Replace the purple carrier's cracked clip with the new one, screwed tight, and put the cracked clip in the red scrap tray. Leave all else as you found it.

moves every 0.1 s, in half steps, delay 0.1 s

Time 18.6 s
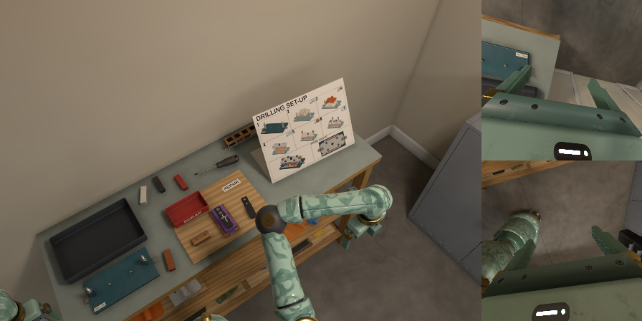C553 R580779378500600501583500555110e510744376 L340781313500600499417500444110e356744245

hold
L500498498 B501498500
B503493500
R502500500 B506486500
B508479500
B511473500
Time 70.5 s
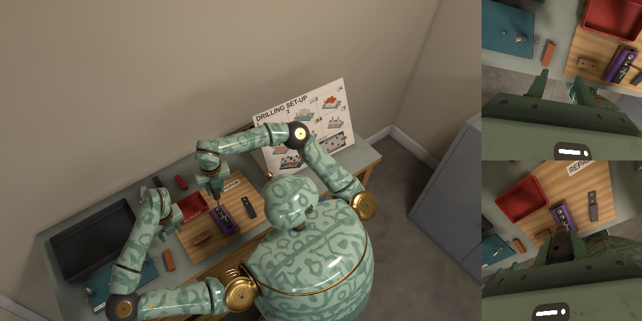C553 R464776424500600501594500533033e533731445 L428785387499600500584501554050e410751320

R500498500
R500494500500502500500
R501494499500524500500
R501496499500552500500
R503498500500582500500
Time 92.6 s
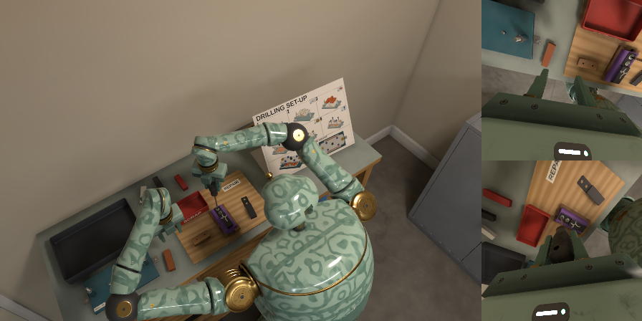C553 R462776428500600500599500483033e532732444 L428785387499600500584501554050e410752320

R499502499500434500500
R500502500500476500500
hold
hold
R501498499
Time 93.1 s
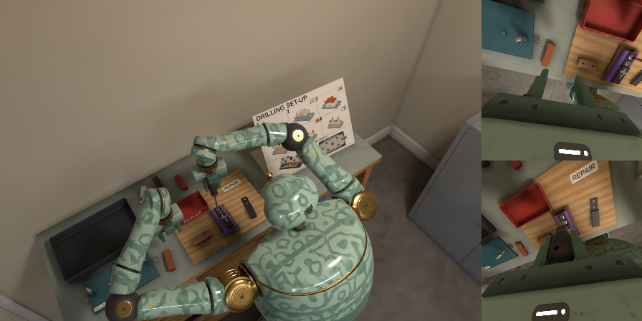C553 R462776428500600500594500534033e532732444 L428785387499600500584501554050e410752320

R501494499500502500500
R501492499500524500500
R501496499500554500500
R503498500501584499500
R503498500500606497500
R501498499499614499500
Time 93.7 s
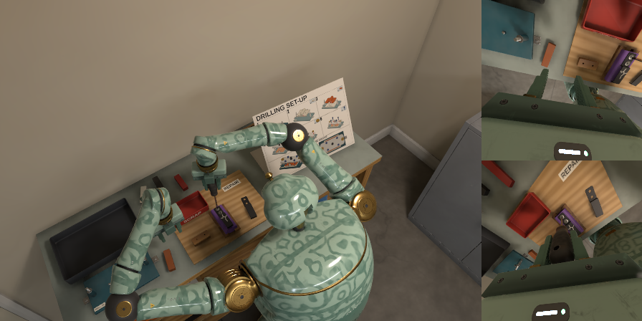C553 R462776428500600501600500495033e532731443 L427785387499600500584501554050e410752320

R501498499500616500500
R503498500500616500500
R503498500500618500500
R503500497499618499500
R503500497499618499500
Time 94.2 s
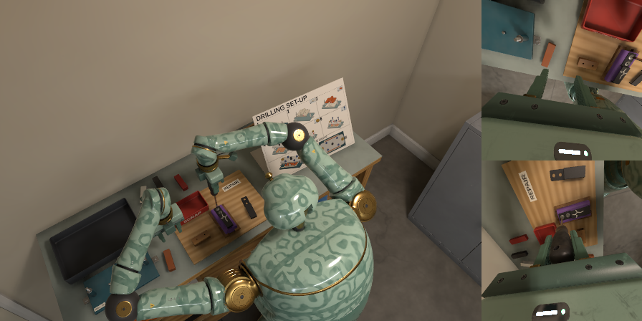C553 R462776428500600501541501409033e532731444 L427785387499600500584501554050e410752320

R501498496500616497500e499504501
R500498497500618497500
R500500497500618497500
R501500499500618500500
R501498499500618500500
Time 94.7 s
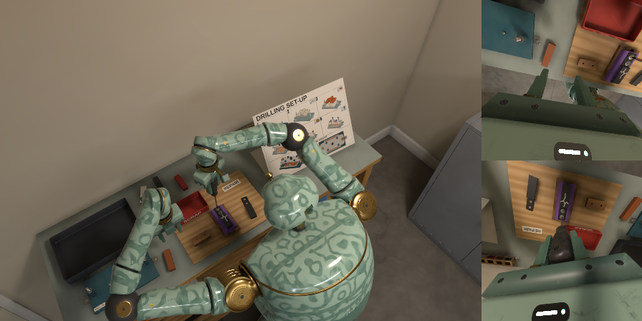C553 R462776427500600501435501424033e532731444 L427785387499600500584501554050e410751320

R500498500499618499500
R499498499500618497500
R499500499500618497500
R501498499499616499500
R501498499499616499500
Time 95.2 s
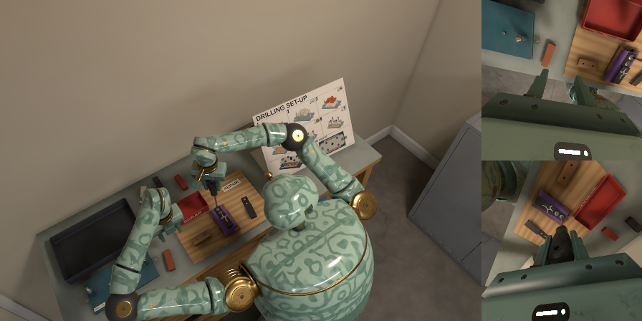C553 R462776427500600501404500526033e531731443 L427785387499600500584501554050e410751320

R500498500499616499500
R500500500501610499500
R500504500500568500500
R500506500500516500500
R503504500500456500500
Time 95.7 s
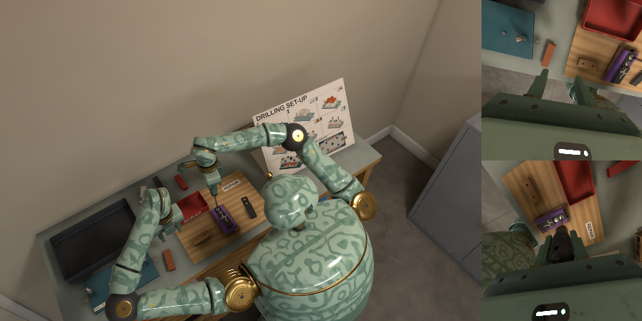C553 R462776427500600501466499594033e531731444 L427785387499600500584501554050e410751320

R501504499501410501500
R501504499501390501500
R501504499501386501500
R503504500501384501500
R503502500501386501500
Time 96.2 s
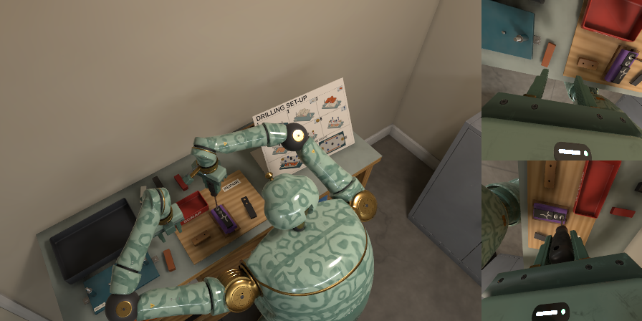C553 R462776427500600501411500545033e531731444 L428785387499600500584501554050e410751320

R503504500501386501500
R501504501501386501500
R501504501501384501500
R501502501501384501500
R501504501501386501500
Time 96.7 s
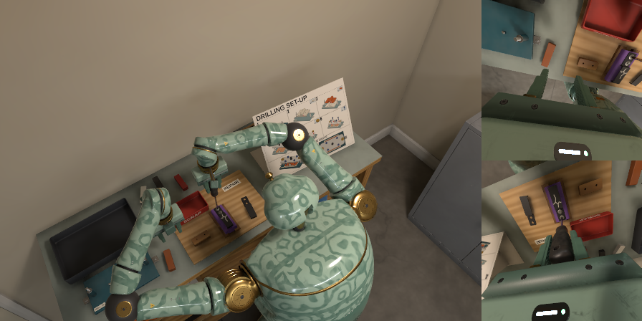C553 R462776427500600500418500443033e532731444 L428785386499600500584501554050e410751320

R501504501501386501500
R500504500501386501500
R500502500501386501500
R499504501501384501500
R499504501500386500500
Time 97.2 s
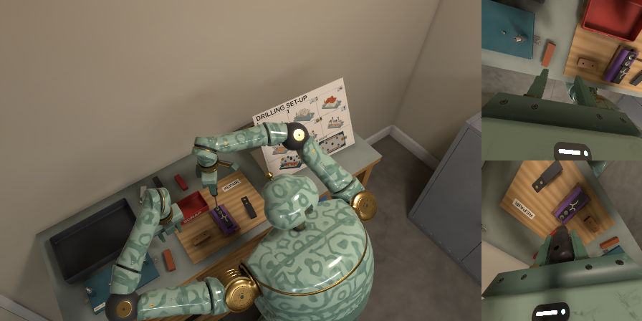C553 R462776428500600501512501401033e532731444 L428785387499600500584501554050e410751320

R500504500500384500500
R500504500500386503500
R500502500500386503500
R500502500501384501500
R499504499501384501500
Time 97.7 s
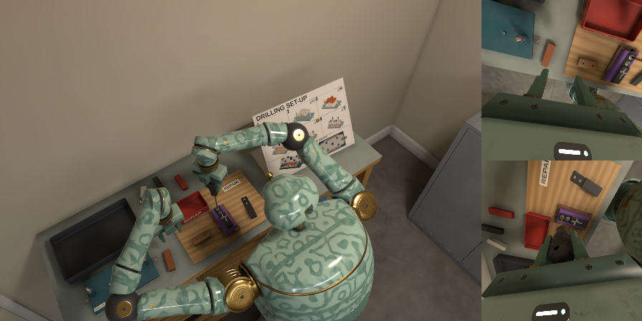C553 R462776428500600501593501463033e532731444 L428785387499600500584501554050e410751320

R499504499500394500500
R500504500500434500500
R501504499500474500500
hold
hold
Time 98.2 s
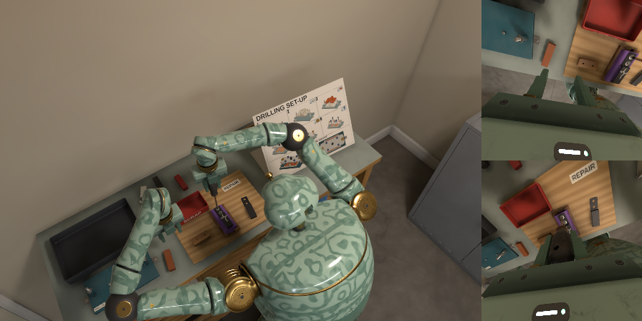C553 R462776428500600501594500534033e532731444 L428785387499600500584501554050e410751320

R500498500
R500494500500504500500
R501492499500526500500
R503494500500552500500
R503498500500582500500
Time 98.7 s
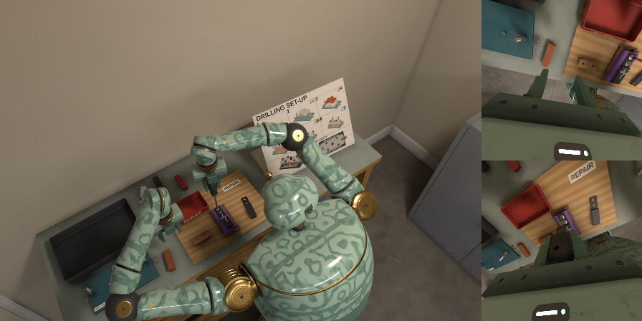C553 R462776428500600501597500525033e532731443 L427785387499600500584501554050e410751320

R503500500499606499500
R501498499499616499500
R501498499500616497500
R503498497501616499500
R501498499500618500500
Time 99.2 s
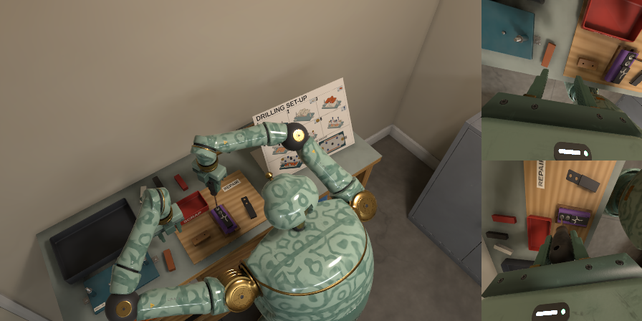C553 R462775428500600500576500435033e532731443 L427785387499600500584501554050e410751320

R503498500500618500500
R503500497499616499500e500506506
R501500496499618499500
R501500499500618497500
R501498499500616497500
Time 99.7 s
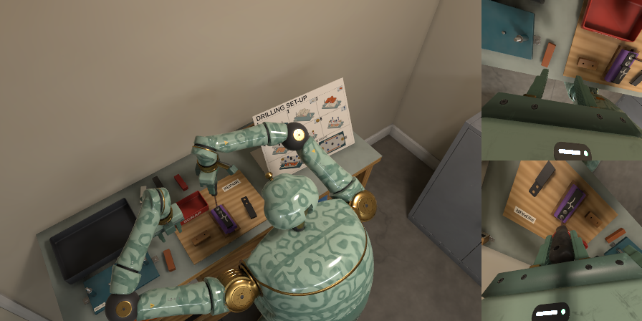C553 R462776428500600500474500403033e532731444 L427785387499600500584501554050e410751320

R500498497500616500500
R500498497500618500500
R501498499499618499500
R500500500500618497500
R500500500500616497500
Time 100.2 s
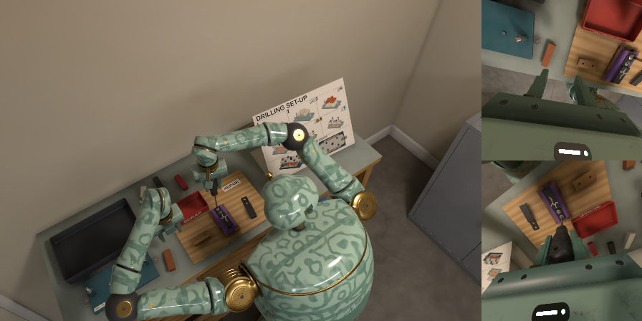C553 R462775427500600501402500482033e532731444 L427785387499600500584501554050e410751320

R499498499499616499500
R500498500500616500500
R500498500500616500500
R500498500499610499500
R501504499499568499500
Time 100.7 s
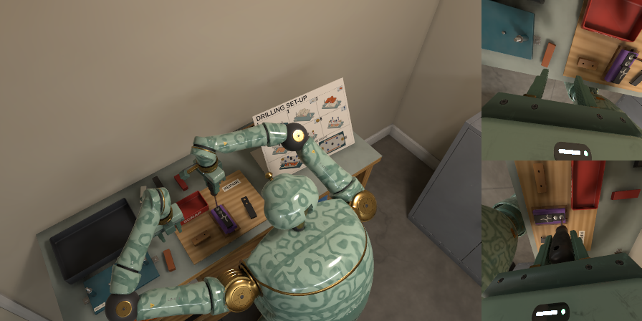C553 R462776428500600501441499581033e532731443 L427785387499600500584501554050e410751320

R501508499500516500500
R501504499500456500500
R501502499500410500500
R501502499501390501500
R503502500501384501500
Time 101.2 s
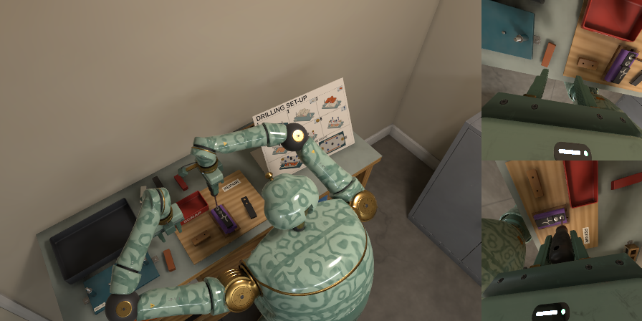C553 R462776427500600500438500578033e531731443 L427785387499600500584501554050e410751320

R503502500501384501500
R503502500501386501500
R503502500501386501500
R503502500501384501500
R501502501501386501500
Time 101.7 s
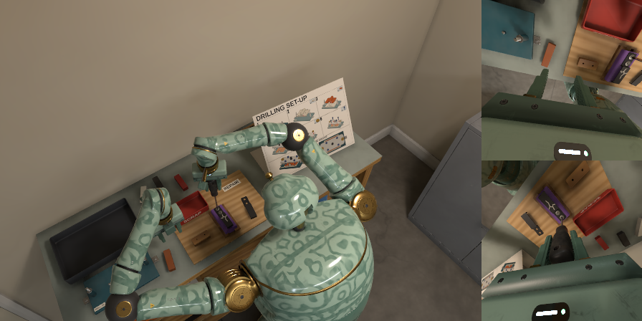C553 R462776427500600501402500482033e532731444 L427785387499600500584501554050e410751320

R501502501500386500500
R501502501501386501500
R501502501501386501500
R501502501501386501500
R500502500501386501500
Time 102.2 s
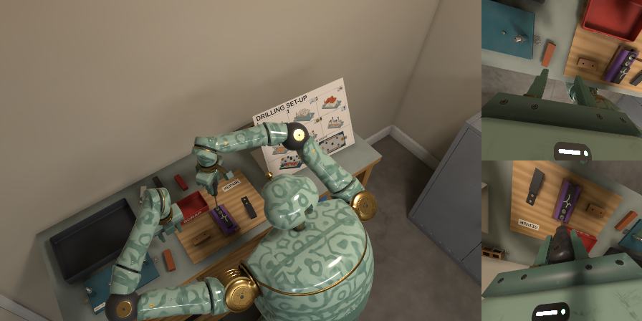C553 R462776428500600501470501405033e532731444 L428785387499600500584501554050e410751320

R500502500501386501500
R500502500500386500500
R499502501500386500500
R500502500500386503500
R500502500500386503500
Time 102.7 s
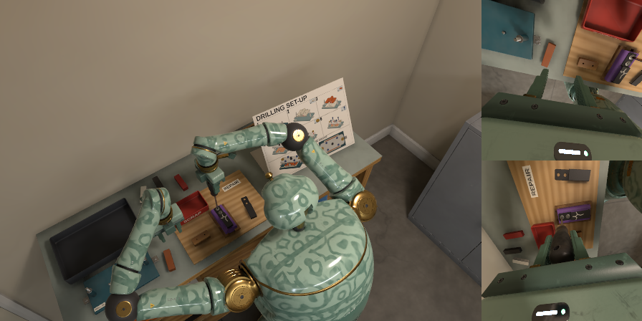C553 R462776428500600501569500428033e532731444 L427785387499600500584501554050e410751320

R500502500501384501500
R499502499501386501500
R499502499500394500500
R500502500500434500500
R501502499500476500500
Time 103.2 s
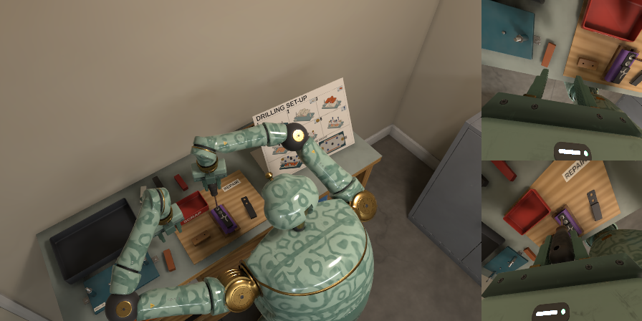C553 R462776428500600501597500524033e531731443 L427785387499600500584501554050e410751320

hold
hold
R500498500
R500494500500504500500
R503492500500526500500
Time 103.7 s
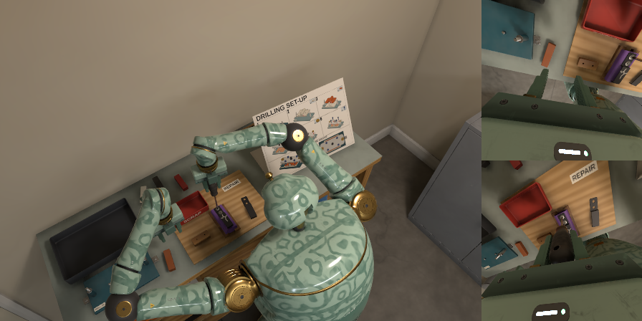C553 R462776428500600501594500534033e531731443 L427785387499600500584501554050e410751320

R503496500500552500500
R501498499500582500500
R501498499500606500500
R503498500499616499500
R503498500499618499500
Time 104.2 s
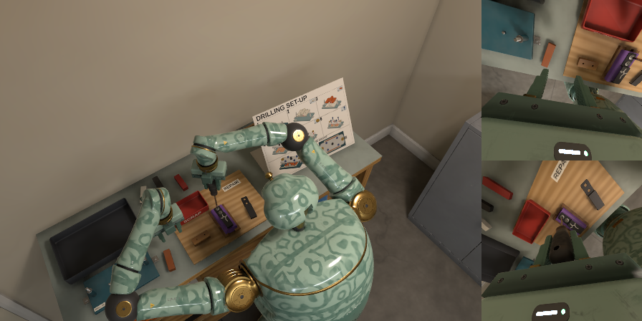C553 R462775428500600501597500475033e532731443 L427785387499600500584501554050e410751320

R501500499500618497500
R503498497501616499500
R503498497500616500500
R503498497500618500500
R501500499499616499500e499506504
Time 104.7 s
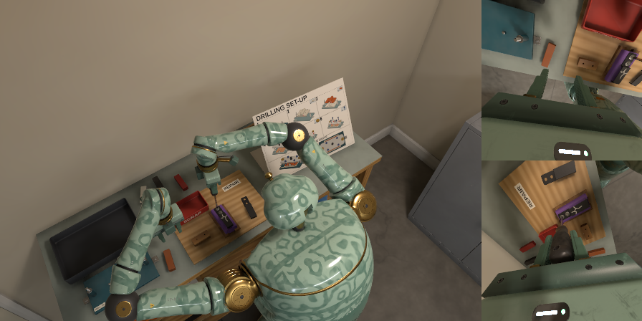C553 R462775428500600501519501402033e532730443 L427785387499600500584501554050e410751320

R500498497499616499500
R501498499499618499500
R503498497500618497500
R501500499500618497500
R499500499501616499500
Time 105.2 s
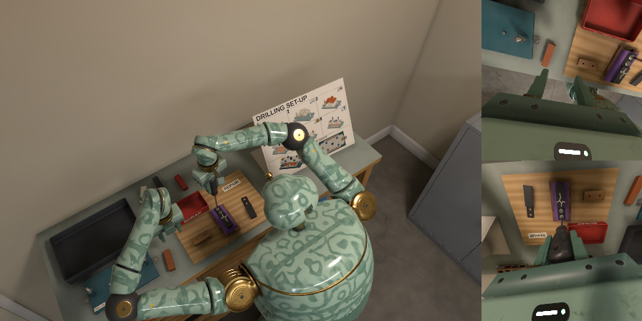C553 R462775428500600500419500441033e532731444 L427785387499600500584501554050e410751320

R499498499500616500500
R500498497499618499500
R501498499499618499500
R500498500499618499500
R500498500499618499500
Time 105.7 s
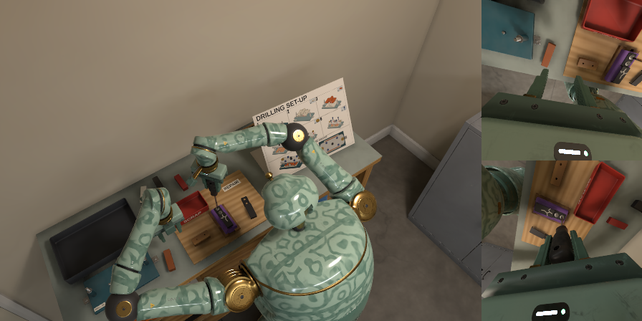C553 R462775427500600501412500547033e532731443 L427785387499600500584501554050e410751320

R500500500500608497500
R500504500501566499500
R500506500500516500500
R501504499499456501500
R501502499500410503500
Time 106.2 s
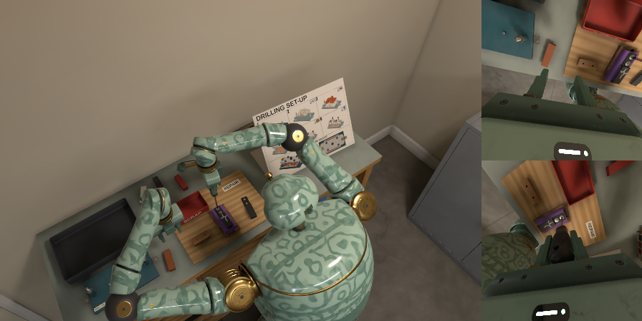C553 R462776428500600501465499594033e531731443 L427785387499600500584501554050e410751320

R501502499501390501500
R501502499501386501500
R501502499501386501500
R503502500500386503500
R503502500500386503500
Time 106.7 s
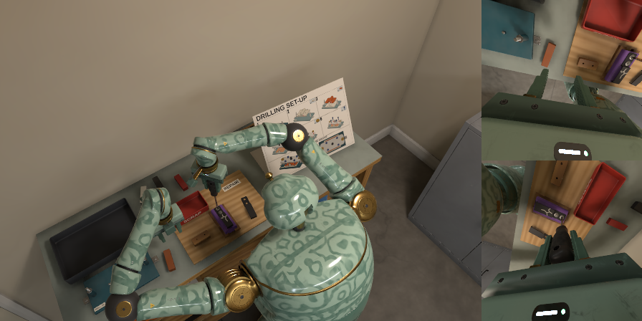C553 R462776427500600501403500524033e532731443 L428785387499600500584501554050e410751320

R503502500501384501500
R500502500501384501500
R500502500501386501500
R501502501501386501500
R501502501500384503500
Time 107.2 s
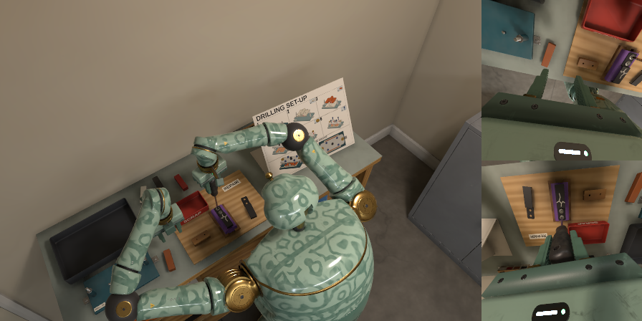C553 R462776428500600501432501427033e532731444 L427785387499600500584501554050e410751320

R501502501499386501500
R500502500501386501500
R500502500501386501500
R500502500501386501500
R500502500499384501500
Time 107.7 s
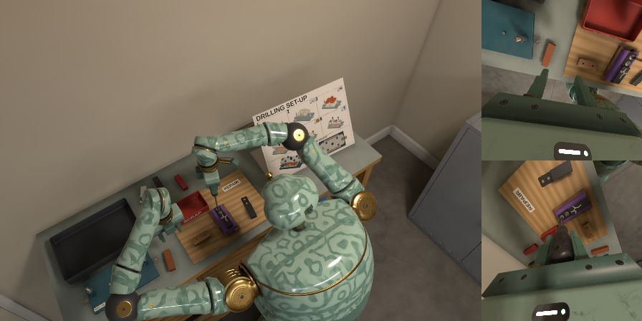C553 R462776428500600501532501405033e532731444 L427785386499600500584501554050e410751320

R500502500499384501500
R499502499501384501500
R499502499501386501500
R499502499500386500500
R500502500499394501500
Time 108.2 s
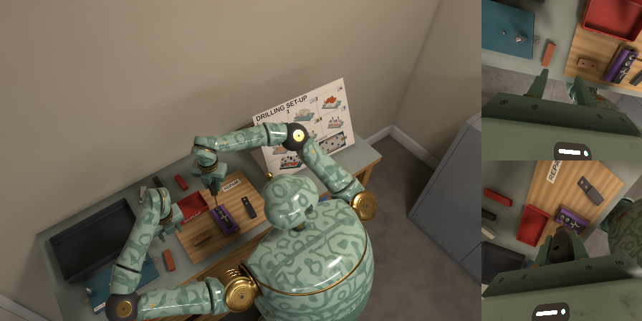C553 R462776428500600501599500484033e532731444 L428785386499600500584501554050e410751320

R501502499499432501500
hold
hold
R501504499500498500500
hold
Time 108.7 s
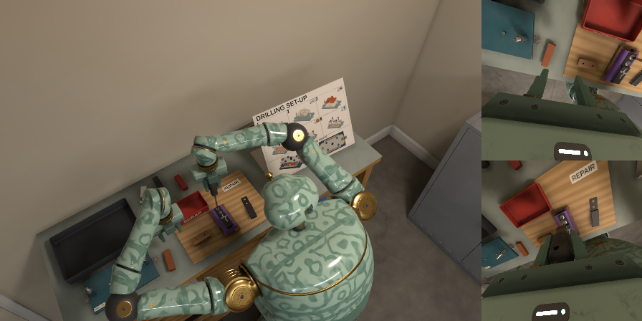C553 R462776428500600501594500533033e532731444 L427785387499600500584501554050e410751320

hold
R500498500
R500494500500504500500
R501492499500526500500
R501496499500552500500
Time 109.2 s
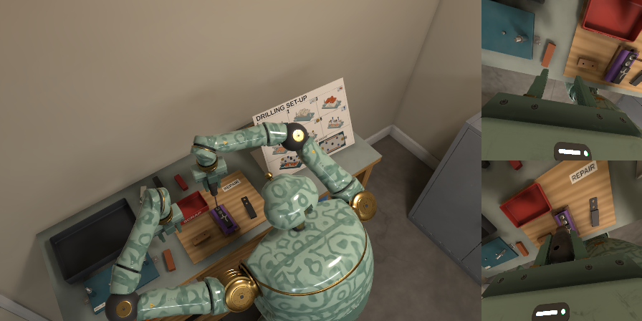C553 R462776428500600500595500532033e532731444 L427785387499600500584501554050e410751320

R501498499500582500500
R503498500499606499500
R503498500499616499500
R503498500500616497500
R501498499500616497500
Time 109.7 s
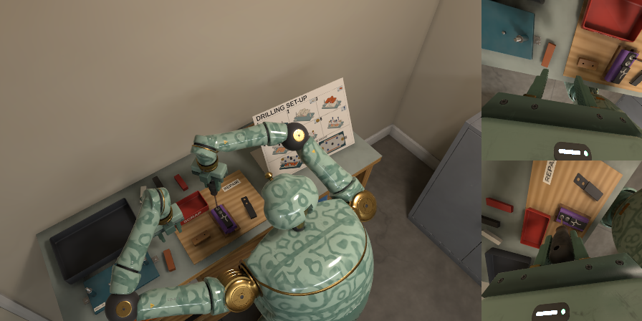C553 R462775428500600500588500453033e532731444 L427785387499600500584501554050e410751320

R503500497500618500500
R503500497500616500500
R503498497499616499500
R501498499500618497500
R501498499500618497500e497506503
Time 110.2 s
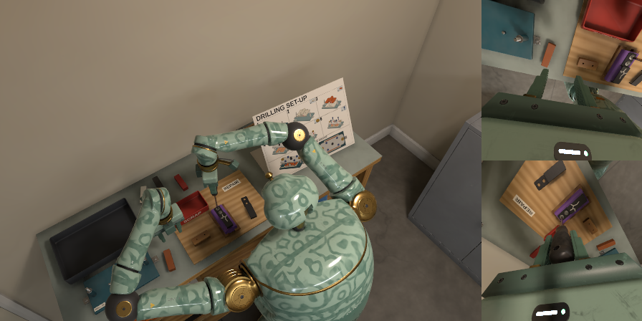C553 R462775428500600500496500400033e532730443 L427785387499600500584501554050e410751320

R500498497500618500500
R500500497500616500500
R501500499500616497500
R501498499500616497500
R499498499499618499500
